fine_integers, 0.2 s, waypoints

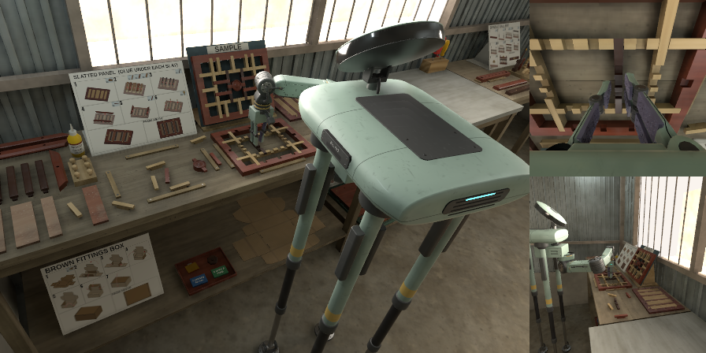R 591 117 48, 1 0 -100, -18 98 0, 22. Base. Camera -547 612 861, 70 -34 -63, -35 -93 11
59075,11725,4770,-2839,31135,43,2166,0,0,0

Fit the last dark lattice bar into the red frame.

59383,8334,6971,-1069,31245,30,2166,-16,0,-1
